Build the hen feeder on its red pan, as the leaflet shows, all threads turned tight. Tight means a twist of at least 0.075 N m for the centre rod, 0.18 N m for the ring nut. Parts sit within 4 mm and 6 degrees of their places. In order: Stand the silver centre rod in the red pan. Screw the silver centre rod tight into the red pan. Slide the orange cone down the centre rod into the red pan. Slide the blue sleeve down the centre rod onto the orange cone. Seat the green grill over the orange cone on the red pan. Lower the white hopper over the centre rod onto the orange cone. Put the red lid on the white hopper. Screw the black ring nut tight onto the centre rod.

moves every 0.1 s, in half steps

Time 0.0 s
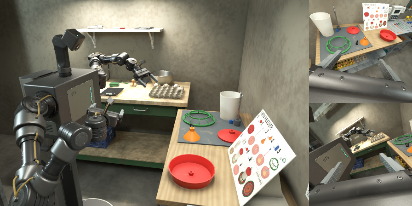C521 R449594475500507600597525499110e405632383 L493609622567552448435508425110e385577676

hold
R500496500 L500496500
R500488500e500488500 L500488500e500488500
R500478500e500476500 L500478500e500476500
R500466500e498464501 L500466500e500464500
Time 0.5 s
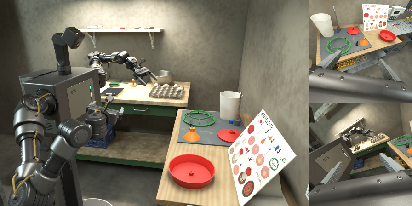C521 R449590475500507600597525499110e405630383 L493606622567552448435508425110e385575676

R498456501e500456500 L500456500e500456500
R500446500e504450500 L500446500e500452500
R500448500e504452500 L500446500e500452500
R500448500e503452501 L500448500e500454500
R500452500e500454500 L500454500e500454500
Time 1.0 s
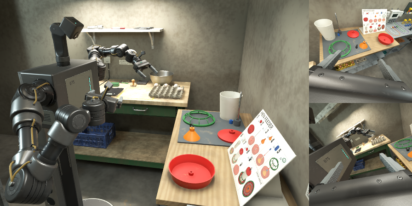C521 R449577475500507600597525499110e406618383 L493593622567553448435508425110e385563676

R499454498e500454500 L499454498e500454500
R499456498e500456500 L500454500e500454500
R500458500e500458500 L500456500e500458500
R500456500e500456500 L500458500e500458500
R500456500e500456500 L499456498e500456500
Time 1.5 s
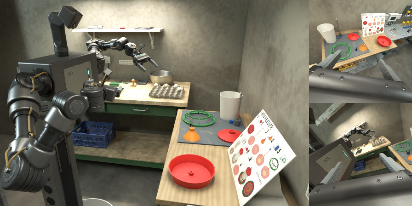C521 R449566475500507600597525499110e406606383 L493582622567553448435508425110e385551676

R500458500e497456499 L500458500e500456500
R500456500e500456500 L500456500e500456500
R500456500e500456500 L500456500e500456500
R500454500e500456500 L500454500e500456500
R500456500e500456500 L500458500e500456500
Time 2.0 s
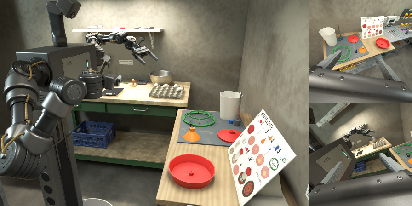C521 R449555475500507600597525499110e406595383 L493570622567553448435508425110e385540676

R498458501e498458501 L500458500e500458500
R498456501e498456501 L500456500e500456500
R500462500e496458500 L498460501e500456500
R500470500e493464500 L500470500e498462501
R500482500e496478500 L499482498e500476500
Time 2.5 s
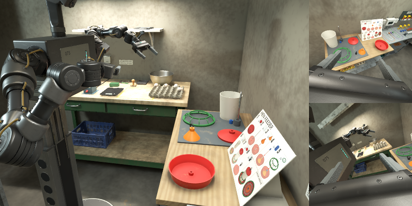C521 R449545475500507600597525499110e405584383 L493561622567552448435508425110e385529676

hold
hold
hold
hold
hold
R499500498 B500500501
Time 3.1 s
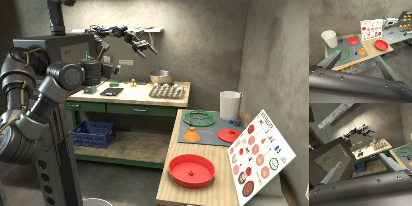C521 R449545475500507600597525499110e405583383 L492561622567553448435508425110e385528676

B500500505
B500500511
B500500517
B500500523
L499500503 B500500530
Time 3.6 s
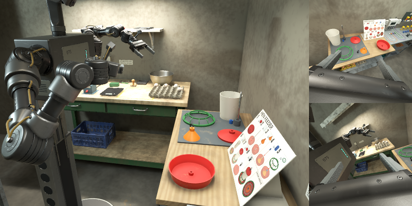C521 R452545479494507600597525504110e412583385 L487561629570553452439508421110e378528677

R499498503 B500500536
B500500541
L498500501 B500500546
R500500500 B500500551
L498498501 B500500556
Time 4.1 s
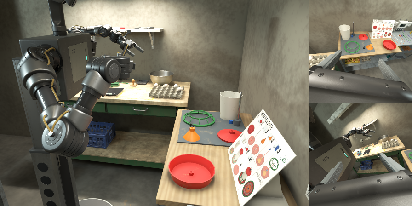C521 R459545494477507597594525521110e435583393 L468561647577553464454508412110e354528675

R501500502 L498498501 B500500562
B500500565
B500500568
B500500572
B500500577
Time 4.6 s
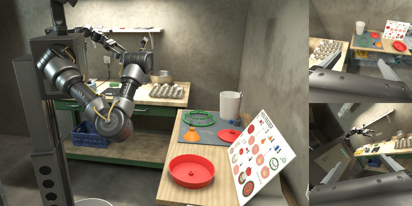C521 R465545517452507588586525545110e467583413 L434561667584553485478508403110e317528665

L498500501 B500500579
B500500581
B500500583
B500500583
B500500586
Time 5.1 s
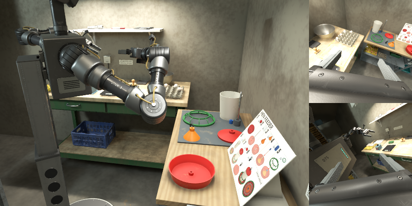C521 R464545546428507569568525569110e498583447 L388561679584552512509508401110e278528642

B500500585
B500500585
B500500585
B500500583
B500500582
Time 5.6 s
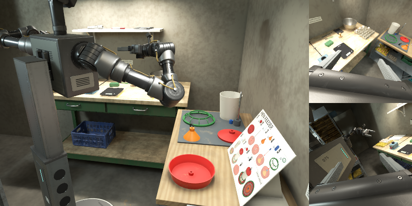C521 R454545574410507542543525587110e518583490 L340561676576552538540508409110e247528605

B500500580
B500500579
B500500575
B500500571
B500500568
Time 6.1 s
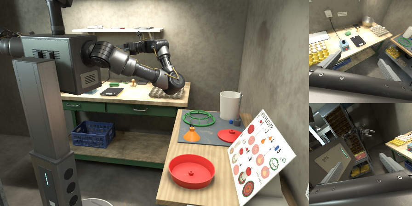C521 R438545595401507515516525595110e523583533 L300561660562552558564508424110e231528566

B500500563
B500500559
B500500554
R502500499 B500500550
L503500501 B500500544
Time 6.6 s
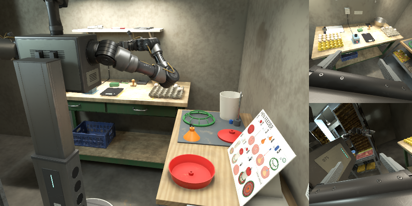C521 R423545607400507494496525597110e518583565 L274561642549552570579508439110e226528534

B500500539
B500500533
R502500499 B500500527
B500500521
L503498501 B500500515
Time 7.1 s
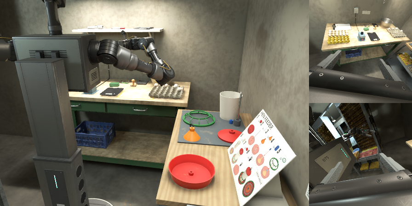C521 R415545611402507484486525596110e513583582 L263561631541552575585508448110e227528517

R502500499 B500500508
hold
L501500502 B501500496
B503500490
B505500484
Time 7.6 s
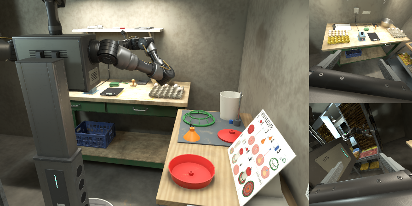C521 R416545611401507484487525596110e513583583 L264561633542552574584508447110e227528517

B506500479
L502500503 B508500473
R503500501 B509500468
L503500501 B511500463
B513500459
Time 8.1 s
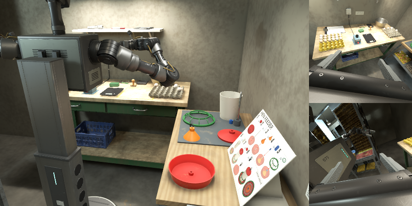C521 R426545611400507496498525597110e519583572 L278561650550552569578508437110e227528537

B514499454
B515499449
B517499445
L503500501 B518499442
B519499437
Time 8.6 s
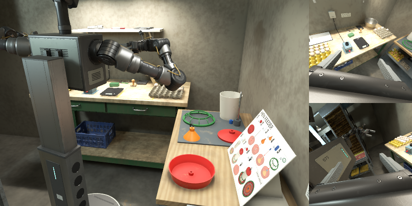C521 R444545607402507517518525595110e527583551 L307561676563552557563508423110e233528575

R502500499 B520499433
L502498499 B521499430
B522498427
B524498423
B524498421
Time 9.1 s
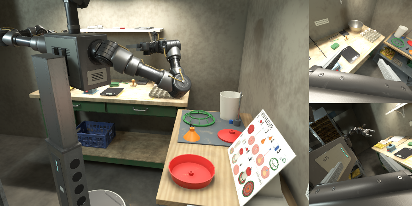C521 R466545597410507543543525586110e530583520 L353561700577552537539508408110e254528623

L503500501 B524498422
B525498420
B526498418
R501500497 B526498415
B525498415
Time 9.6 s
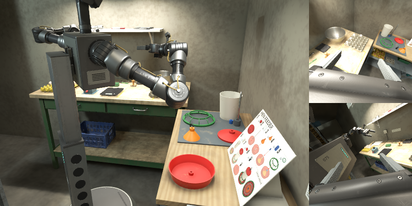C521 R487545578428507569568525569110e524583486 L412561712584553512509508401110e293528668

B526498414
B526498416
B526497415
B525497416
B525497418
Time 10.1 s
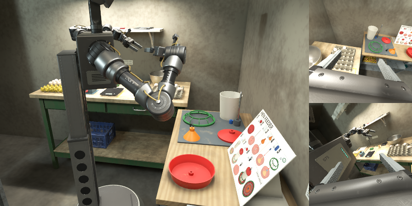C521 R500545552454507589587525543110e505583453 L473561703583553484476508403110e347528701

B525498422
B525498421
B524498422
B522498424
B522498428
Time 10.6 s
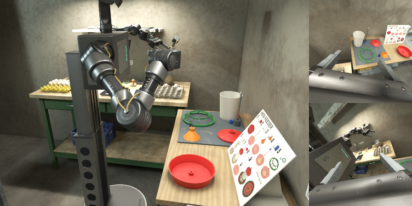C521 R506545527482507598595525516110e481583430 L524561679575553460449508414110e402528714

B521498430
B520498434
B519498438
B518498441
B516498447
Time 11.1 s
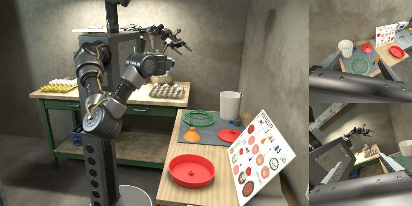C521 R504545505506507600596525492110e456583417 L558561649563553443430508429110e450528712

B515498450
B514498455
L497500502 B512498460
R499498503 B511498464
B509498470
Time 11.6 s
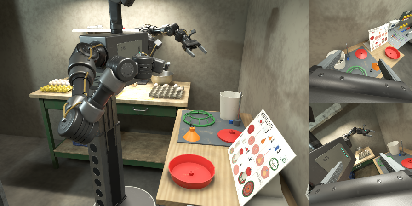C521 R500545492522507597594525477110e438583412 L576561625554553434420508441110e481528703

B507499474
B506499479
B504499484
R501500502 L498498504 B503499489
hold
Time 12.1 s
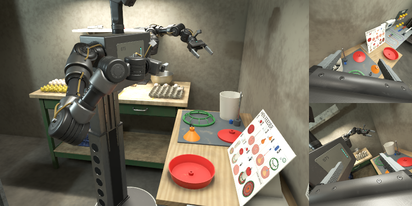C521 R498545487528507596592525472110e431583411 L581561616550553431416508446110e493528699

hold
R498500501 L500500500
hold
hold
hold
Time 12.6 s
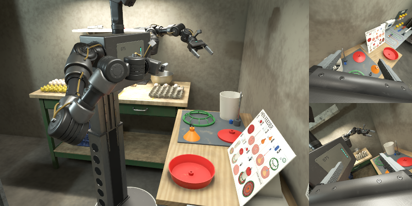C521 R498545487528507596592525471110e430583411 L581561616550552431416508446110e493528698

hold
hold
hold
R497516480494514499500 L526520493499482522492 B500500500
R496534455488530500500 L552540484497462544481
R496550434484544501500 L574556475498444560500
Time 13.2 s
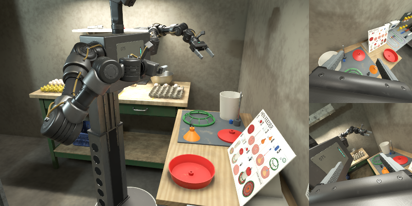C521 R497548483537511592589524461110e422583410 L587565615549559436423495436091e502525697

R496556422482548502500 L582562470498434565489
R498560417482550504500 L585566470496426566500
R499556418483546506500 L581564475496426561489
R500540443486532504500 L557544486499446543500
R501520471492516503500 L527522495501472521500
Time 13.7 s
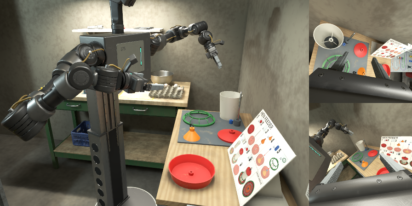C521 R497561465567523570568518429110e395578412 L605579608542581459476466409069e542532684

R499510487497510502500 L512510500501484509500
R495508489498508501500 L506506499501488506500
R496508486498506501500 L508506497501488506500
R499508487498506501500 L511508495500490507500
R501510487498506501500 L514510496500490507500
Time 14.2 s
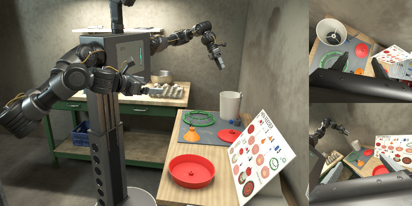C521 R497564461573526563561517423110e391576412 L609582608540585465494465407069e549538680

R503510489498506501500 L514510496500488507500
R500508488497506502500e494500501 L510510496500488507500e523510481
R499508487497506502500e489500502 L510508496501488509500e518496484
R499508487498506501500 L510504496500490507500e513492487
R499510487498506501500e495500503 L511506495500488507500e515490486
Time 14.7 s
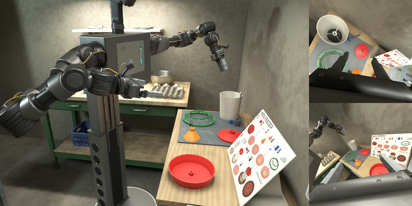C521 R497566457576529559557516419110e389576413 L612584607537587468505464407069e554540676

R499510487498508501500e489498505 L511508495501488509500e516488488
R500510486498508501500 L512508497500490507500e514490484
R499508487497506502500 L511508498500490507489e512494485
R497520473495514503500 L520520494502476515500e526484470
R496540453492524505500 L539532487501454525500e548468444
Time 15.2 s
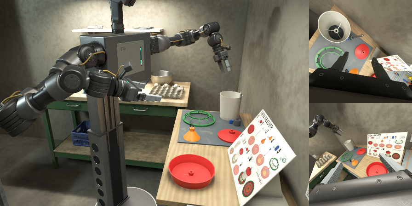C521 R497569453579531552550514415110e385576414 L615587606533590473520465408066e559537672

R495556435491532508500 L557540481504438533481e565462419
R493570422490540511500 L567552475505426539500e576458391
R489582418489544512500 L572560472508416542489e578446364
R485586422488546515500 L571560474511414540500e572446344
R482580433491542515500 L566554478514420534500e560466335
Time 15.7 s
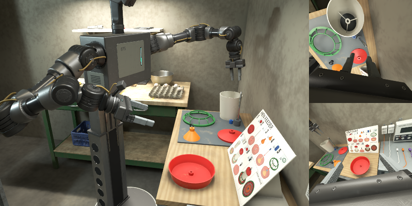C521 R495587435588542520517509402110e376580421 L632600600511599493580487441036e577525643

R480578442492540514500 L552556482511434526500e545494349
R477586444493544516500 L532562487507460515500e528516398
R473590446494546518500 L513558494503484505500
R469586451496548519500 L501536502
R470580455497546518500
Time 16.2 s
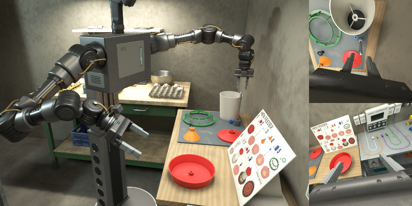C521 R489609420582555484479503402110e373590429 L639612598500600500595500469036e584528621

R474570458499540517500 L498502501500500500500
R481554465500528512500
R492528479500514507500
hold
hold
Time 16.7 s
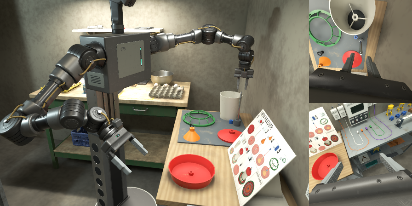C521 R485620413572562467459500409110e374595432 L639612597500600500595500469036e584528621

R498498504
R498500501
hold
hold
L502524499
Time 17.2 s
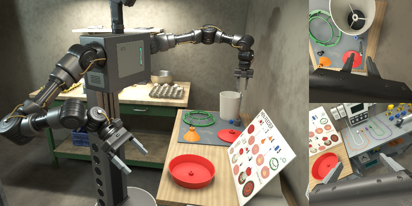C521 R485620413572562468459500409110e374595432 L639612598500600500595500469036e584528621

L500554500500500500497
L500570500
L502570499
L500566500499500498497
L498558501499500498494
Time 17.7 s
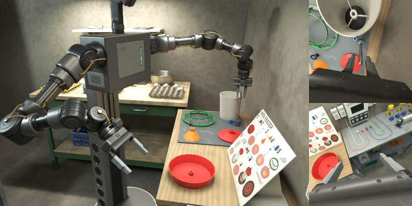C521 R485620413572562468459500409110e374595432 L639628598500600500595500469030e586537619

L498540501
L500520500
hold
hold
L500500500500500500480
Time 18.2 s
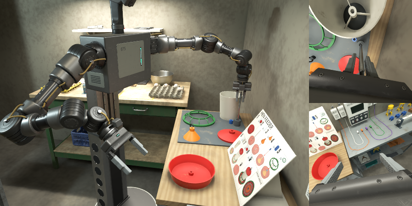C521 R485620413572562468459500409110e374595432 L639634598500600500595500469027e586541619

hold
L500500500
hold
L500498500
L500476500
L500448500
